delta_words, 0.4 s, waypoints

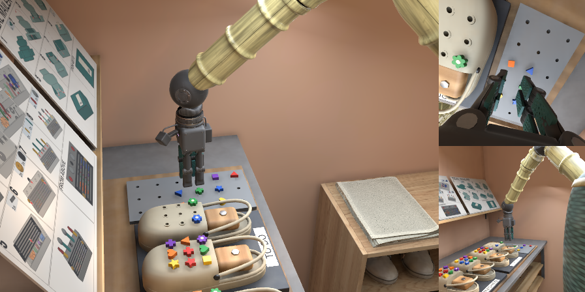R -67 759 1102, 0 100 0, -27 0 96, 29. Camera 870, 0 52 85, 100 0 0

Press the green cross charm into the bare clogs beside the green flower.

R right 3 down 45 away 41 ccw 3
